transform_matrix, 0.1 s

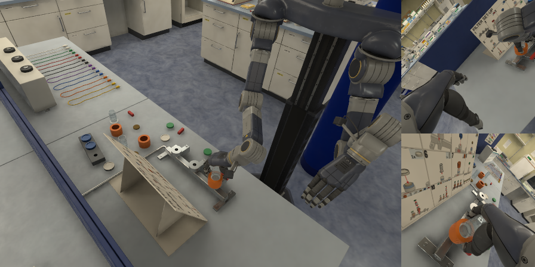R 517 -32 106, -1 -1 -100, 20 -98 1, 47, tips 4 15 123, 24 78 126, 6 76 124, -10 43 56, -22 42 51. L 441 299 293, 0 0 -100, -96 27 0, 96, tips 15 12 123, 21 -106 124, 4 -106 125, -13 -107 122, -28 -104 102. Base. Camera 1007 328 895, -54 -50 -68, -71 70 4
right matrix: 0.980 0.200 -0.010 0.517 0.200 -0.980 -0.008 -0.032 -0.011 0.006 -1.000 0.106; gripper: 0.047; thumb: 0.004 0.015 0.123; index: 0.024 0.078 0.126; middle: 0.006 0.076 0.124; ring: -0.010 0.043 0.056; little: -0.022 0.042 0.051
left matrix: -0.275 -0.961 -0.001 0.441 -0.961 0.275 0.000 0.299 0.001 0.001 -1.000 0.293; gripper: 0.096; thumb: 0.015 0.012 0.123; index: 0.021 -0.106 0.124; middle: 0.004 -0.106 0.125; ring: -0.013 -0.107 0.122; little: -0.028 -0.104 0.102
base: 0.000 0.000 0.000

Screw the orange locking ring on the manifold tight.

right matrix: 0.995 0.103 -0.006 0.521 0.103 -0.995 -0.001 -0.031 -0.006 0.000 -1.000 0.107; gripper: 0.031; thumb: 0.023 0.032 0.121; index: 0.022 0.068 0.124; middle: 0.006 0.070 0.123; little: -0.021 0.041 0.052
left matrix: -0.275 -0.961 -0.003 0.443 -0.961 0.275 0.000 0.300 0.001 0.003 -1.000 0.292
base: 0.000 0.000 0.001
